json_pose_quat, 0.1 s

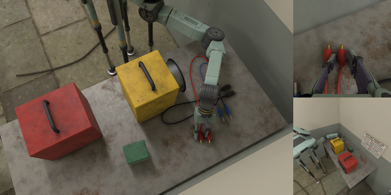R 816 -360 27, 33 -40 -86, -77 -63 0, 36. Base. Camera 755 -672 1082, -23 26 -94, 78 63 -1
{"arm": {"position": [0.816, -0.360, 0.027], "rotation": [0.113, 0.871, -0.413, 0.243], "gripper": 0.036}, "base": [0.000, 0.000, 0.000]}

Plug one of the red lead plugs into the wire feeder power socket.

{"arm": {"position": [0.816, -0.360, 0.025], "rotation": [0.112, 0.871, -0.413, 0.242]}}
